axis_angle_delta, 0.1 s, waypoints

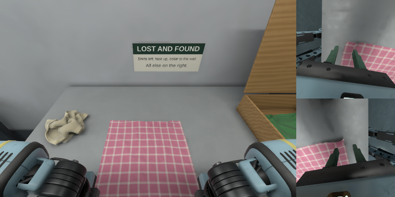R 264 -176 63, 2 0 -100, -100 -2 -2, 44. L 268 184 63, 2 1 -100, 100 1 2, 44. Base. Head 0 40. Camera 152 0 604, 77 0 -64, 0 -100 0

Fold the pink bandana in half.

right position: 0.9 0.0 -3.5; rotation: 0.02 -1.00 -0.06 1.6
left position: 0.6 -0.5 -3.4; rotation: -0.06 1.00 0.01 1.0
base: 0.1 0.1 0.0
head: 0.0 0.2
